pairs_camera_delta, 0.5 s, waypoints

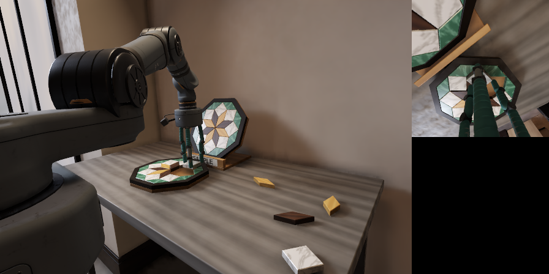R -51 91 869, 7 98 21, 80 7 -59, 58. Base. Camera 317, -6 -98 -21

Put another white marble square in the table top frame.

position x=+3 y=+9 z=+4 rotation rx=+0.1 ry=-0.2 rz=+0.0 grip=-4
